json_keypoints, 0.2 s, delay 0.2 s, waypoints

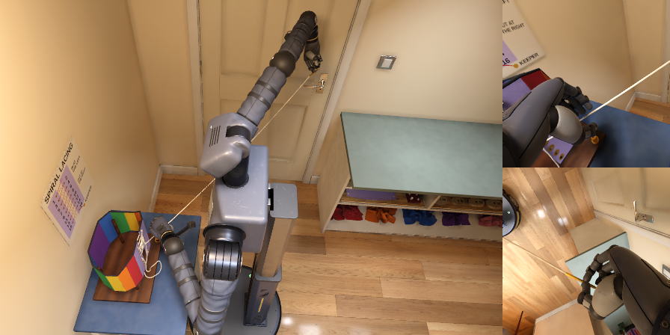R -271 -679 608, -49 67 -56, 10 -59 -80, 0, tips 18 38 106, 19 52 108, 7 44 65, -10 43 58, -22 41 52. L 328 -101 199, 2 -45 -89, -74 60 -32, 23, tips 15 -27 124, 21 -65 125, 4 -65 125, -12 -65 122, -28 -68 110. Base. Camera 46 649 1600, -4 -61 -79, -100 -3 7
{"right": {"points": [-211.5, -758.9, 674.8, -271.6, -672.7, 616.0, -269.6, -684.5, 600.0], "thumb": [18.1, 38.1, 106.2], "index": [19.4, 52.2, 108.2], "middle": [6.8, 44.1, 65.1], "ring": [-9.9, 42.6, 57.5], "little": [-21.9, 41.0, 52.1]}, "left": {"points": [326.0, -46.8, 306.0, 312.3, -87.8, 192.0, 344.0, -113.6, 205.5], "thumb": [15.2, -27.3, 124.1], "index": [21.1, -65.4, 125.3], "middle": [4.0, -65.2, 125.3], "ring": [-12.2, -65.0, 122.0], "little": [-27.7, -68.0, 109.5]}, "base": [0.0, 0.0, 0.000]}

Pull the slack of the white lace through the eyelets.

{"right": {"points": [-211.0, -759.4, 673.8, -271.0, -672.5, 615.9, -269.1, -684.3, 599.8], "thumb": [18.1, 40.8, 104.6], "index": [19.4, 49.0, 105.8], "middle": [6.7, 44.1, 66.0], "ring": [-10.0, 41.9, 58.1], "little": [-20.7, 40.2, 53.0]}, "left": {"points": [325.8, -46.5, 306.4, 317.0, -91.3, 194.4, 339.0, -109.3, 203.9], "thumb": [15.2, -31.2, 124.1], "index": [21.1, -57.2, 125.4], "middle": [4.0, -56.9, 125.3], "ring": [-12.2, -55.2, 122.0], "little": [-27.7, -58.2, 109.5]}, "base": [-0.1, 0.0, 0.000]}
